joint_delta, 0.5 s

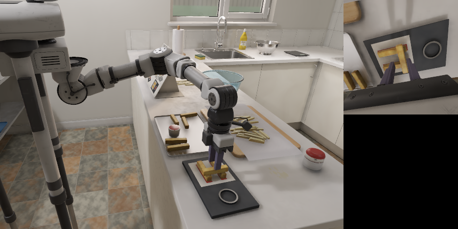R joints 9 107 97 83 73 85 -83, 608 -450 68, 1 0 -100, -14 -99 0, 32. Torso joints 630. Base. Camera 218 -951 542, 38 81 -45, 91 -41 3

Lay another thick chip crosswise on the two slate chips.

R338517424687490518466500 B500500500
